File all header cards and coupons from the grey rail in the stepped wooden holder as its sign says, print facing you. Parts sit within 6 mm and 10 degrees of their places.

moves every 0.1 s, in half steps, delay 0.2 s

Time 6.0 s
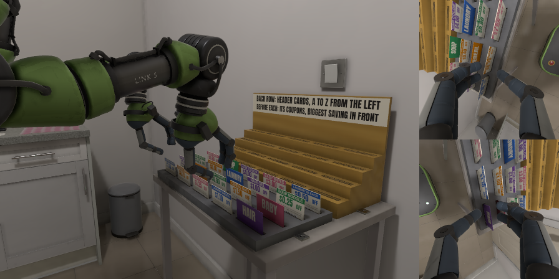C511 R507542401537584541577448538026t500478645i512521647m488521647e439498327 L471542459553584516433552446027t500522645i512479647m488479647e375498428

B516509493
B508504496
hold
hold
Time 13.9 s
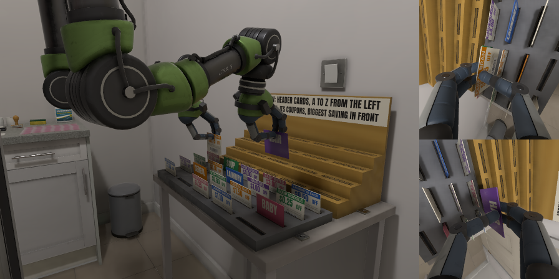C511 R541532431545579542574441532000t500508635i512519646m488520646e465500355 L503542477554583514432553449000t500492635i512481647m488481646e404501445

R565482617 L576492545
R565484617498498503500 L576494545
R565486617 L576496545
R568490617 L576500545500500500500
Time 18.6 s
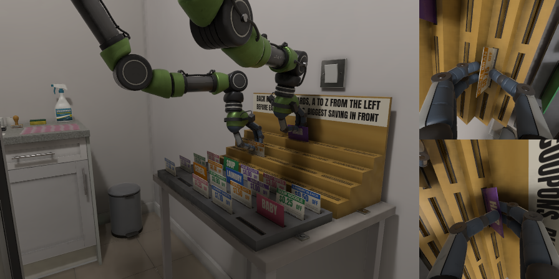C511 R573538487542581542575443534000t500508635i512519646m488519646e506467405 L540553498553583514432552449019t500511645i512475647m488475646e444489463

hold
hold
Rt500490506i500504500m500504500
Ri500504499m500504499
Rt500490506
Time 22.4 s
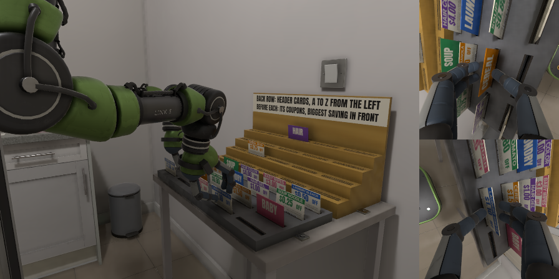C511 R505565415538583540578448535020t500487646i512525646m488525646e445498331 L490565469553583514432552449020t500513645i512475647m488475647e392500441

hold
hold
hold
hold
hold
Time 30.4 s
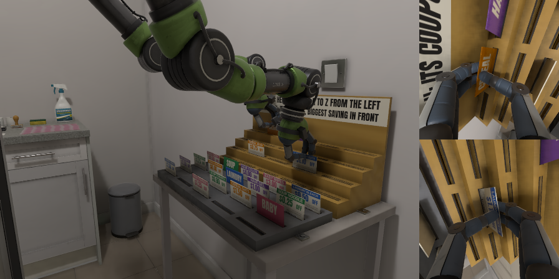C511 R568553452539583539578448534000t500506635i512518647m488518647e495488380 L559538510558580517434558451000t500492635i512481646m488481646e460476472

hold
hold
Lt500510506i500496500m500496500
Li500496499m500496499
Lt500510506
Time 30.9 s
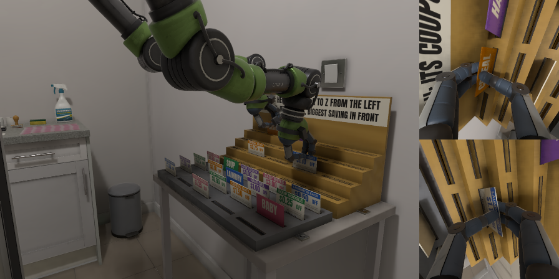C511 R568553452539583539578448534000t500506635i512518647m488518647e495488380 L559538510558580517434558451000t500492635i512481646m488481646e461476472

Lt500511505i500496500m500496500
Lt500511505
Lt500509504i500498501m500499501
Lt500505502
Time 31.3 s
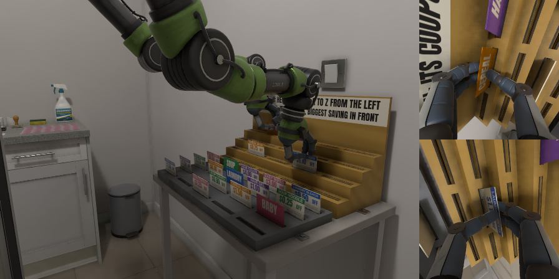C511 R568553452539583539578448534000t500506635i512518647m488518647e495488380 L559538510557580517434558451013t500506643i512477646m488476646e461476472

Lt500502500
hold
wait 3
Lt500499500
L497496498
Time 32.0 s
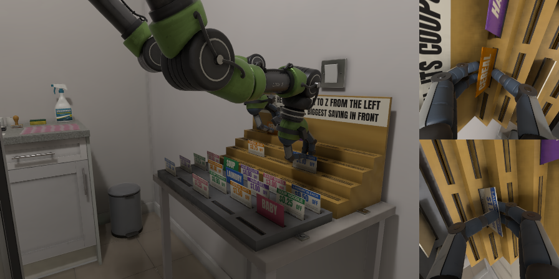C511 R568553452539583539578448534000t500506635i512518647m488518647e495488380 L559538510558580517434558451020t500513645i512475646m488476647e461476472

hold
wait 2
Rt500491506i500504500m500504500
Rt500490506i500503499m500503499
Rt500490506i500503499m500503499
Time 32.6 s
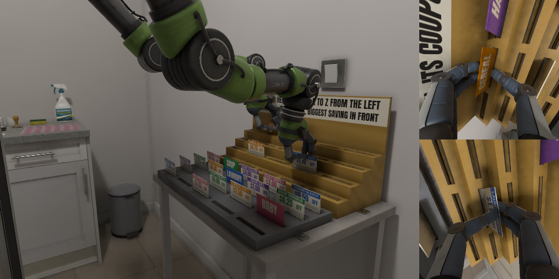C511 R568553452539583539578448534000t500505637i512518647m488518647e495488380 L559538510558580517434558451020t500512645i512475646m488476647e460476472

Rt500489505i500505500m500505500
Rt500489505
hold
hold
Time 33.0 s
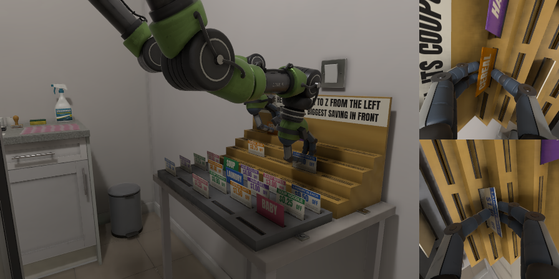C511 R568553452539583539578448534013t500492643i512522646m488522646e495488380 L559538510558580517434558451020t500512645i512475646m488476647e460476472

Rt500499500
hold
Rt500501500
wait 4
R498498496
hold
hold
hold
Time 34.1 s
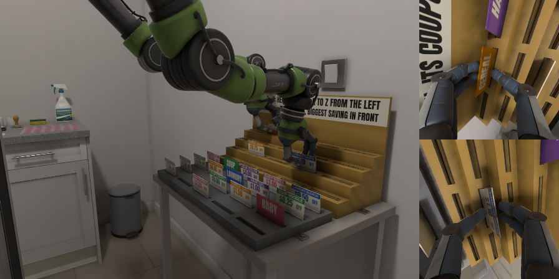C511 R568553452539583539578448534020t500488646i512524646m488524646e495488380 L559538510558580517434558451020t500512645i512475646m488476647e460476472

R498468499 L498470496
R500442496 L494444490
R507428481 L486438452
R514436460 L474454410
R525452438 L466474376499500502500
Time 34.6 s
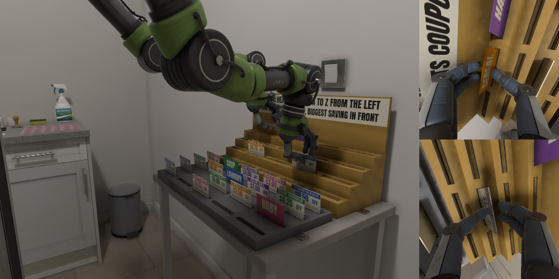C511 R568549452539583539578448534020t500488646i512524646m488524646e494489380 L559534509558580517435558451019t500512645i512475646m488476647e460477471

R532470426 L466490361
R537484417 L465500359
R537494417 L464506360498500503500
R535502416 L463510362
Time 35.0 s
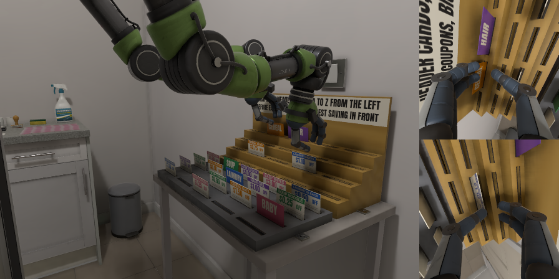C511 R573540442539583540578448534020t500488646i512524646m488524646e495490375 L554529489557580517434557451019t500512645i512475646m488476647e451486460

R534504418 L463512362
R536508419 L461516361497502501500
R536508419 L461518361497502501500
R534512418 L463520362
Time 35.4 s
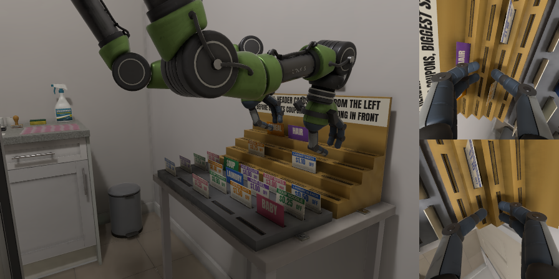C511 R579541428538583540578448534020t500488646i512524646m488524646e496491369 L548530466556581517434556450019t500512645i512475646m488476647e444491450

R534514418 L463522362499500502500
R536516419 L462528364498500503500
R536518419 L462530364
R535520421 L463536367
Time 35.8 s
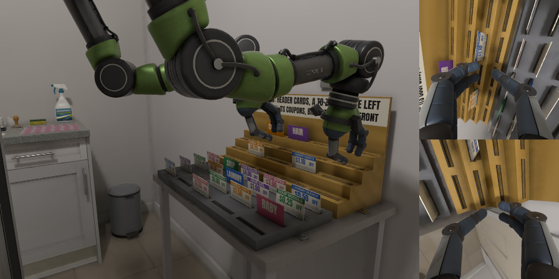C511 R585543414538583540578448534020t500488646i512524646m488524646e498491365 L542534442555582516433555450019t500512645i512475646m488476647e437494443

R533522420 L464540368497500501500
R532524422 L464548372496500502500
R533528424 L465556375
R530534429 L468574388
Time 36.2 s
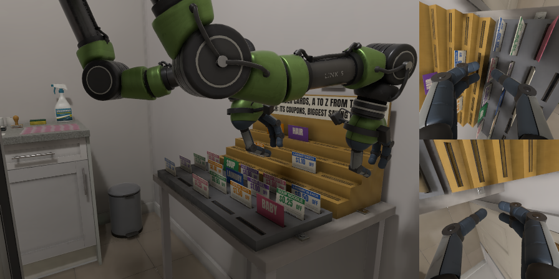C511 R591546402538583540578448534020t500488646i512524646m488524646e500490362 L537540422554583516432554450019t500512645i512475646m488476647e434495439

R526538441 L473590405
R516528461 L483594441
L493588473
L495568492
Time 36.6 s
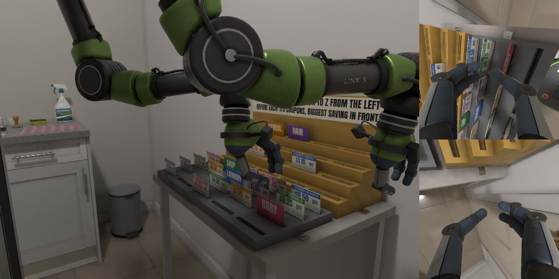C511 R597553389538583540578448534020t500488646i512524646m488524646e505488358 L532554401553583515432553449019t500512645i512475646m488476647e434495432

L492546498
hold
R496498500 L494508499
hold
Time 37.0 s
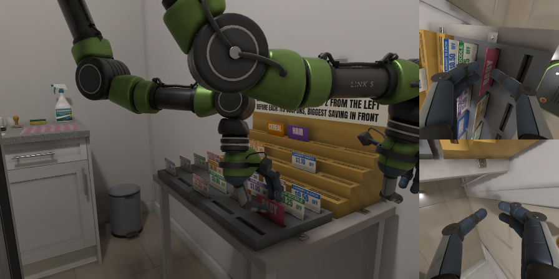C511 R598554388538583539578448534020t500488646i512524646m488524646e505488357 L531565399553583515432553449019t500512645i512475646m488476647e434494432

hold
hold
hold
hold
hold
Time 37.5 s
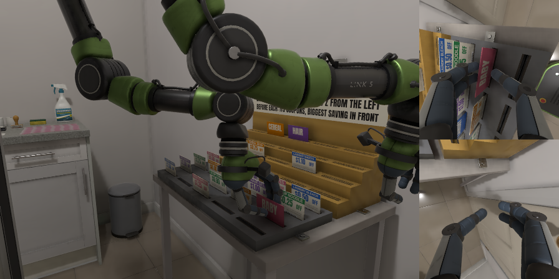C511 R598554387539583539578448534020t500488646i512524646m488524646e505488357 L531566398553583514432553449019t500512645i512475646m488476647e434494432

R496496502 L498498503
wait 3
Lt500492498i500505500m500505500
Lt500489495
R497498501 Lt500489495
Lt500490494i500502500
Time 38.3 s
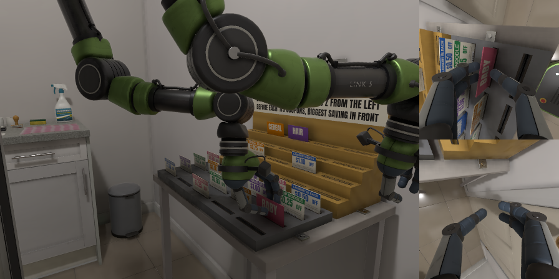C511 R598554388538583539578448534020t500488646i512524646m488524646e505488358 L531565399553583514432553449013t500508644i512477646m488478647e434494432

Lt500491495
Lt500493496
hold
Lt500495498
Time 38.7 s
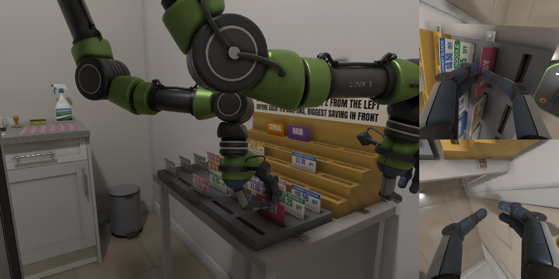C511 R598554388539583539578448534020t500488646i512524646m488524646e505488358 L531566399553583514432553449000t500495637i512480646m488480647e434494432

Lt500494497i500501500
Lt500493497i500502500
Li500503500
Lt500497498i500505499m500503499
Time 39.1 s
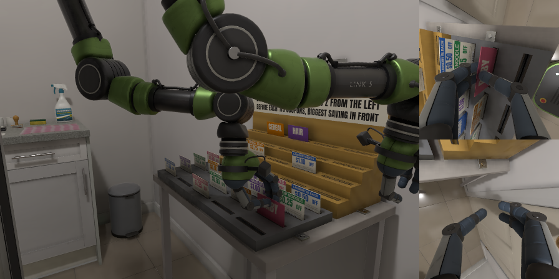C511 R598554388539583539578448534020t500488646i512524646m488524646e505488358 L531566399553583514432553449000t500490635i512479647m488479647e434494432

Lt500500498i500507498m500506498
Lt500502499i500508498m500507498
L497482501
L497452501
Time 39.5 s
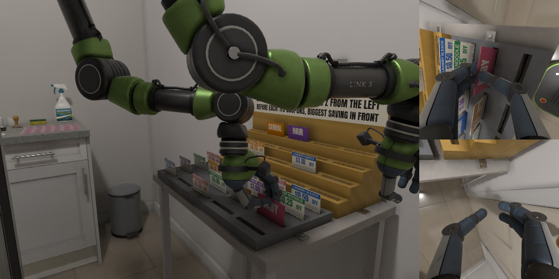C511 R598554388539583539578448534020t500488646i512524646m488524646e505488358 L531565399553583514432553449000t500491635i512480647m488480647e434494432

R485490505 L496418507
R465474516 L496394519
R437464528 L495392544
R410460538 L495402571
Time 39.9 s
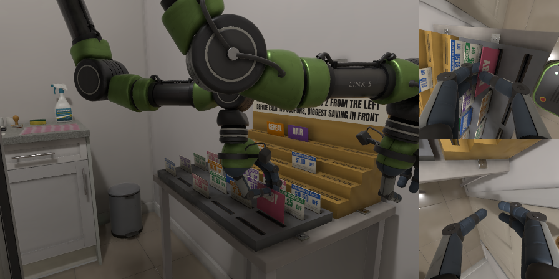C511 R596553388539583539578448534020t500488646i512524646m488524646e503489358 L531555399553583514432552449000t500493635i512482647m488481646e433495433

R392464545 L496424597
R384468550501498498500 L496446614
R382474551 L497468624
R380480550 L497482628
